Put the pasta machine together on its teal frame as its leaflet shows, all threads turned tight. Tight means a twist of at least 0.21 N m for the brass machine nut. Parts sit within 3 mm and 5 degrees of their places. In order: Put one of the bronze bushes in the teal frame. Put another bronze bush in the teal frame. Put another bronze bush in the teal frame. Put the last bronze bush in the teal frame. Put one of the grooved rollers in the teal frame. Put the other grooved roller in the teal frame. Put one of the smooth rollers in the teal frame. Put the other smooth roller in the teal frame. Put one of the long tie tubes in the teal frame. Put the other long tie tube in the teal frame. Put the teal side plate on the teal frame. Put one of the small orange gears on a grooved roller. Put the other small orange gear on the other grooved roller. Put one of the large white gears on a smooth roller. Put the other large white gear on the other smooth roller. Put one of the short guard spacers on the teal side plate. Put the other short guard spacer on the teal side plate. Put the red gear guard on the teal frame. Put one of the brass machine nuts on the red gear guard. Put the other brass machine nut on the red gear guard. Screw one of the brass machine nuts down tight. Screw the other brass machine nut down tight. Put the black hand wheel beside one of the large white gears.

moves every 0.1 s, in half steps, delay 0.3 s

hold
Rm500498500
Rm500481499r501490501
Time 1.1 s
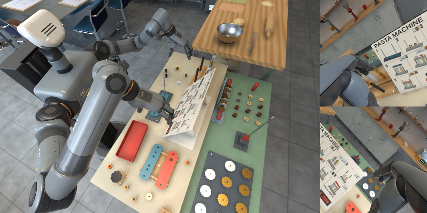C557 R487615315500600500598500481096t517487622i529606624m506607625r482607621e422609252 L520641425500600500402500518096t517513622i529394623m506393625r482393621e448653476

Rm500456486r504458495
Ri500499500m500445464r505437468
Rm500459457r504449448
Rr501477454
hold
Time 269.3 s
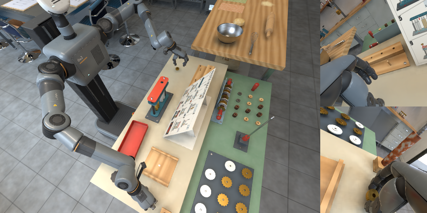C557 R474712249500600501567500426022t517526623i525565625m506565624r487540562e386630311 L526682454500600501400500505043t517483623i526423625m506424624r487460566e453613531

R502482501m500495499r500501497
R501482506499498502500
R500482514499494502500
R501482524500490500500i500494498m500495498r500501499
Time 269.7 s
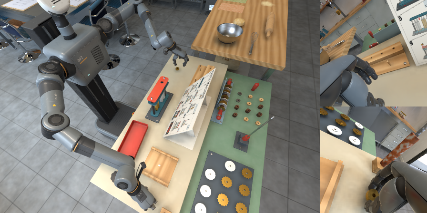C557 R474710249500600501567501426022t517526623i525565625m506565624r487541559e385629310 L526682454500600501400500505043t517483623i526423625m506424624r487460566e453613531

R503474540501484498500
R502466556501478498500e467462488 Le500502500
R501458575500470500500
R502452589502466501500
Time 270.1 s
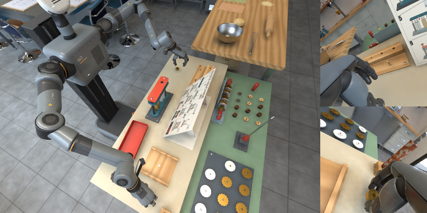C557 R475705255500600500572500431022t517526623i525565624m506565624r487542557e381625309 L526682454500600501400500505043t517483623i526423625m506424624r487460566e453613531

R503448595502464501500
R503448595502462501500
R506450594502462501500
R506450597502462501500
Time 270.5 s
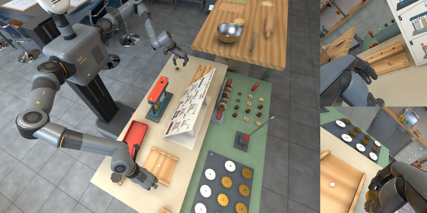C557 R475695273500600500587500451022t517526623i525565624m506564624r487542557e372616307 L526682454500600501400500505043t517483623i526423625m506424624r487460566e453613531

R503450598502462501500e483470504
R505448596502462501500e490470505
R506448597502462501500e492476505
R505448596502462501500e500480504
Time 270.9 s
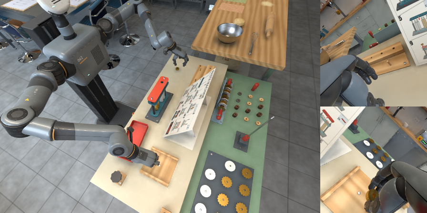C557 R477684294500600500597500477022t517526623i525565624m506564624r487542557e367610307 L526682454500600501400500505043t517483623i526423625m506424624r487460566e453614531

R503450598502462501500e504480505
R505452599502462501500
R505452599502462501500
R504452600502462501500
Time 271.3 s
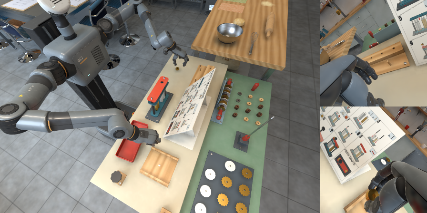C557 R477673315500600500600500506022t517526623i525565624m506564624r487542557e366605308 L526682454500600501400500505043t517483623i526423625m506424624r487460566e452614531

R504454600502462501500
R502456599500462500500
R502462604500462500500e533484512
R501468601502464501500e537486512
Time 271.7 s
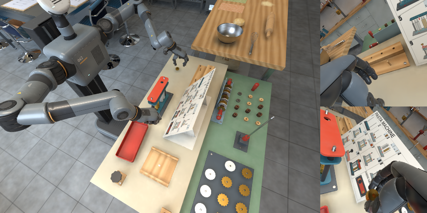C557 R479663337500600500594500534022t517526623i525565624m506564624r487542557e370602309 L526682454500600501400500505043t517483623i526423625m506424624r487460566e452614531

R500480588502468501500e536494511
R497494574502474501500e532500509
R498500554500482500500e526502507
R499502535500488500500e516498505
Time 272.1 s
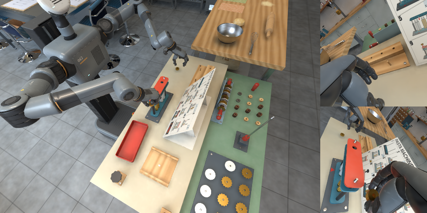C557 R479656358500600500581500558022t517526623i525565624m506564624r487542557e377600311 L526682454500600501400500505043t517483623i526423625m506424624r487460566e452614531

R498508518
R498512506501496498500
R500508500
hold
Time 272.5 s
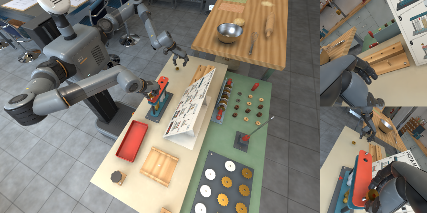C557 R478657367500600500575500566022t517526623i525565624m506564624r487542557e381600313 L526682454500600501400500505043t517483623i526423625m506424624r487460566e452614531

hold
hold
R497504501
R496506500
R496508500
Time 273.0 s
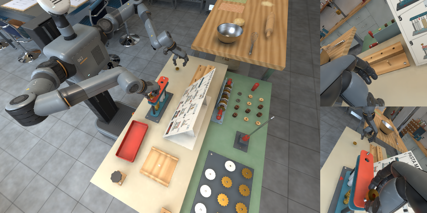C557 R479658367500600500574499567022t517526623i525565624m506564624r487542557e381600312 L526682454500600501400500505043t517483623i526423625m506424624r487460566e452614531

R498508499
hold
hold
hold
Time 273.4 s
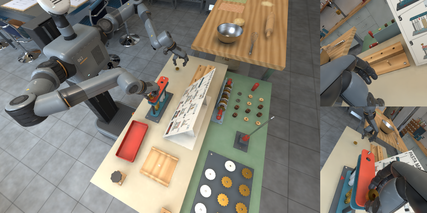C557 R478660367500600500574500567022t517526623i525565624m506564624r487542557e381601312 L526682454500600501400500505043t517483623i526423625m506424624r487460566e452614531

R499506502t501505499i500497499m500498499
R499510502t501500500i500499500m500499500
Rt500499500i500501500m500501500
R498502499t500499500i500502500m500502500
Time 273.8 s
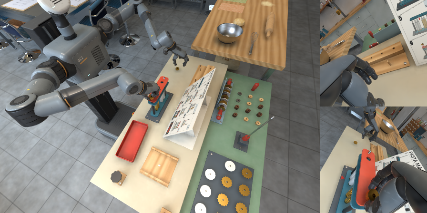C557 R478660367500600500574499567022t517526624i525565624m506565624r487542557e381601312 L526682454500600501400500505043t517483623i526423625m506424624r487460566e452614531

R498500499t500498500i500502500m500503500
Rt500497500i500503500m500503500
Rt500496500i501505500m500507500r500499503
Rm500505500r500499505
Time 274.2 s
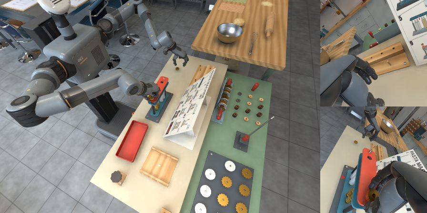C557 R478661367500600500574499567026t517524624i525567624m506567625r487542557e381602312 L526682454500600501400500505043t517483623i526423625m506424624r487460566e452614531

Ri500503500r500499505
Ri500502500r500499506
hold
Rr500500503
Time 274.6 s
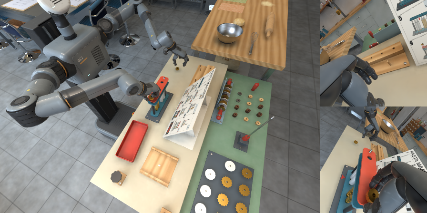C557 R478661367500600500574499567035t517521624i526572625m506573625r487541562e381602312 L526682454500600501400500505043t517483623i526423625m506424624r487460566e452614531

hold
Rr500500501
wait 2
R500486500499502502500t500497500i500503500m500504500 L500514512
R500474500499506502500 L499530528
R499476502500516500500t500497500 L497548546
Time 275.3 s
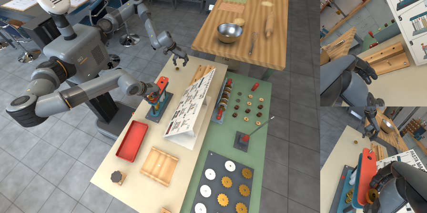C557 R478661367500600500574499567036t517520624i526573625m506573625r487540567e381602312 L526682454500600501400500505043t517483623i526423625m506424624r487460566e452614531

R497486501500526500500i500501500 L495562559
R494486498500532500500 L495566563
R489478495500536500500 L494564561
R480464490500536500500 L497550546
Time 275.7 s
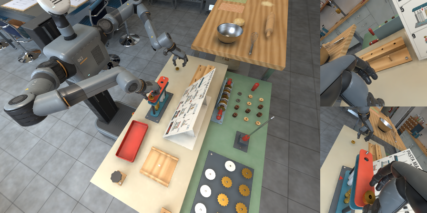C557 R478657367500600500580500560042t517518624i526576625m506577625r487540567e379599312 L525690462500600501400500505043t517483623i526423625m506424624r487460566e449614534

R473452487500536500500 L497534531
R474452488500536500500e465472503 L499516516
R478462490500536500500 L500504504500500500500
R484468492500536500500
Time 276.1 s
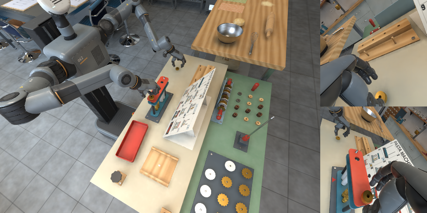C557 R475651365499600500593500536043t517517624i526576625m506577625r487540567e373595312 L525703473500600501400500505043t517483623i526423625m506424624r487460566e446614536

R487470491500536500500
R484470492499536502500
R481468492499536502500
R483466494500534500500
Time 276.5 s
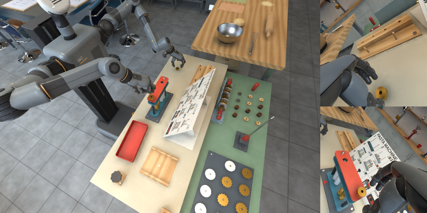C557 R470642363500600501600500509043t517517624i526576625m506577625r487540567e368591313 L524704474500600501400500505043t517483623i526423625m506424624r487460566e446615536

R483468494500530500500
R487476494499522502500
R491484496499514502500
hold
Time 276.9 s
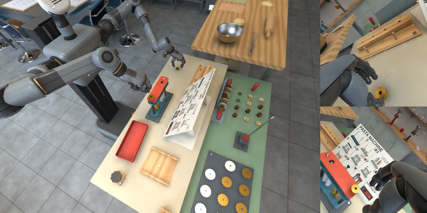C557 R466635362500600501598500482043t517517624i526576625m506577625r487540567e366589314 L524704474500600501400500505043t517483623i526423625m506424624r487460566e446615536

R498498499500502500500
hold
hold
L502508501
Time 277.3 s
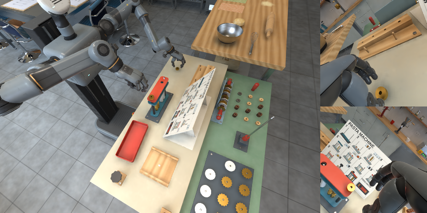C557 R464632361499600501596501473043t517517624i526576625m506577625r487540567e366588314 L524704474500600501400500505043t517483623i526423625m506424624r487460566e446615536

L501518503t500497500i500503500m500502500
L499524502t500495500i500505500m500504500
L500524500t500495500i499505500m500504500
L500522500t500496500i499505500m500504500
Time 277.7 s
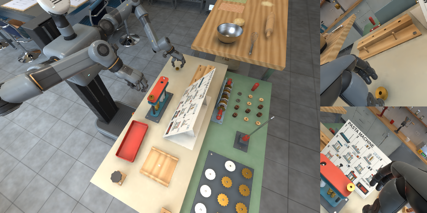C557 R464632361499600501596501473043t517517624i526576625m506577625r487540567e366588314 L525705475500600501400500505043t517483623i526423625m506424624r487460566e446615536

L500518500t500496500i499505500m500504500
L500510500i499506500m500504500
Lt500496500i499506500m500504500
Lt500496500i499506500m500504500
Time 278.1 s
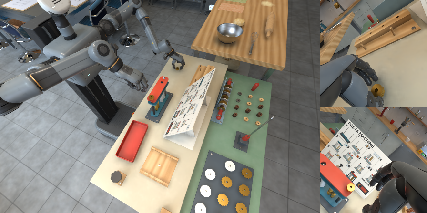C557 R464632361499600501596501473043t517517624i526576625m506577625r487540567e366588314 L525710475500600501400500505032t517478623i526430625m506429624r487460566e447618536

Lt500501500i500501499m500504500
Lm500504500
Li500500499m500504500
Lm500504500
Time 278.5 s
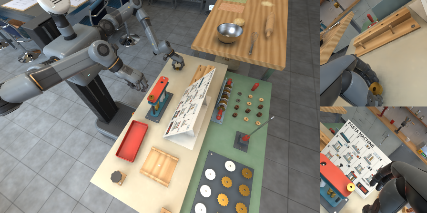C557 R464632361499600501596501473043t517517624i526576625m506577625r487540567e366588314 L525711475500600501400500505025t516475624i525435625m506434624r487460566e448618535

Li500499500m500505500
L498500499t501495499i500501500m500500499
Lt501492499i500502500m500501499r500500498
Lt500493499i500501500m500500499r500500497
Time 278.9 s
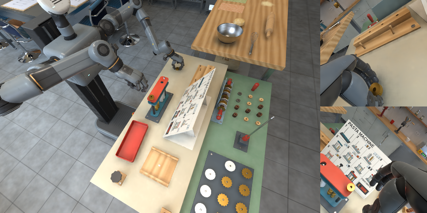C557 R464632361499600501596501473043t517517624i526576625m506577625r487540567e366588314 L525711475500600501400500505025t517477624i525435624m506438625r487460566e448618536

L500494500i500502499m500503499
L500486500t500494499i500503499r500500497
L499480497i500504499m500504499r500500497
L497478493t500493499
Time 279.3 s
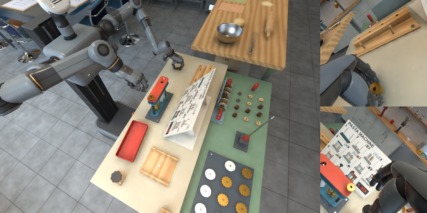C557 R464632361499600501596501473043t517517624i526576625m506577625r487540567e366588314 L524711475500600501400500505023t517475623i525434625m506437624r487460564e447618536

L494476484500502500500m500504499r500500497
L490470475500506500500t501491498i500504499m500505498
L484458459500508500500t501490498r500499497
L478448445500508500500i500505499
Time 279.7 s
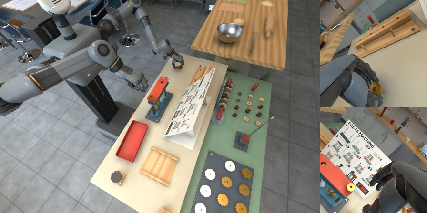C557 R464632361499600501596501473043t517517624i526576625m506577625r487540567e366588314 L524707474500600501400500505022t516475624i525435624m506437625r487460561e447616536

L474440433500510500500
L472434429500512500500r500499499e509482489
L471432427499514502500e513486487
L473432428499512502500e518492483
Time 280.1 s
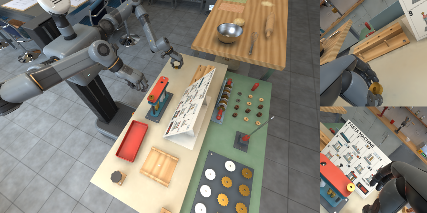C557 R464632361499600501596501473043t517517624i526576625m506577625r487540567e366588314 L520697463500600501401500511021t516474623i525435624m506438625r487459558e447614535

L471436427500512500500e523500484
L471434427500512500500e526500479
L470436425502512501500
L471434424500514500500
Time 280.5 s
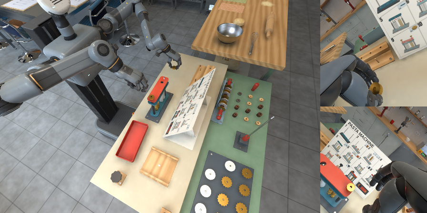C557 R464632361499600501596501473043t517517624i526576625m506577625r487540567e366587314 L514682447500600500402500521021t516474623i525435624m506438624r487458557e451612532

R500498500 L469436423500514500500
L471440424500512500500
L470444421500512500500
L470452421500510500500e541496443
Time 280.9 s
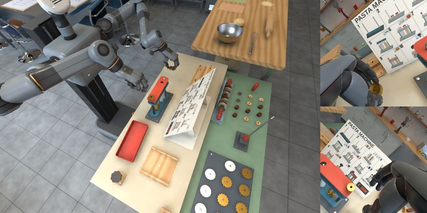C557 R464632361499600501596501473043t517517624i526576625m506577625r487540567e366588314 L508668431500600500405500530021t516474623i525435624m506438624r487458557e458612525

L475466429500508500500e536496445
L479482441500508500500e529502452
L483494456500506500500e520502465
L488500471498506499500e511504479
